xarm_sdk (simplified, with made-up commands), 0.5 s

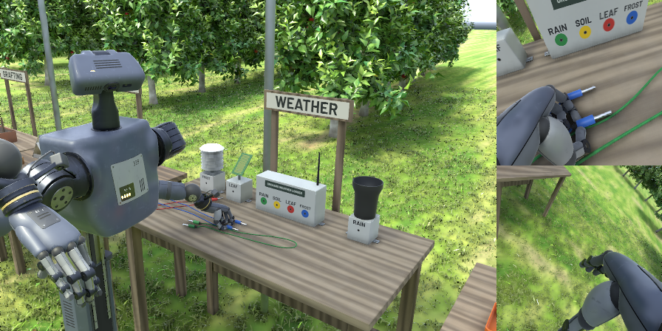R 374 -437 399, 0 0 -100, 100 0 0, 96, tips 15 -12 123, 21 106 124, 4 106 125, -13 107 122, -28 104 102. L 121 526 -4, 40 -6 -91, -15 -99 0, 2, tips 18 -34 106, 19 -57 107, 6 -43 67, -10 -40 59, -21 -40 54. Base. Camera 914 -845 807, -43 84 -32, 89 46 0
right.set_servo_cartesian([374.5, -437.5, 398.9, 180.0, -0.1, 90.0])
right.set_gripper_position(850)
right.move_thumb(14.9, -12.1, 123.1)
right.move_index(21.1, 105.7, 124.2)
right.move_middle(3.9, 106.3, 125.3)
right.move_ring(-12.5, 106.7, 121.6)
right.move_little(-28.2, 104.4, 102.2)
left.set_servo_cartesian([121.4, 525.8, -4.2, 180.0, -23.9, -8.4])
left.set_gripper_position(14)
left.move_thumb(18.5, -33.7, 105.9)
left.move_index(18.5, -57.1, 107.2)
left.move_middle(6.3, -43.4, 67.0)
left.move_ring(-9.5, -40.2, 59.4)
left.move_little(-21.1, -40.1, 53.8)
base.move(0.0, 0.0, 0.0)

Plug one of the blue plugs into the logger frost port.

right.set_servo_cartesian([374.7, -436.5, 399.2, 180.0, 0.0, 90.0])
right.move_thumb(14.9, -12.0, 123.1)
left.set_servo_cartesian([142.8, 533.0, 38.4, 179.5, -24.1, -1.0])
left.set_gripper_position(0)
left.move_thumb(18.2, -37.6, 104.4)
left.move_index(19.5, -53.0, 106.2)
left.move_middle(6.3, -44.4, 63.6)
left.move_ring(-10.5, -41.4, 56.3)
left.move_little(-21.2, -41.5, 50.8)
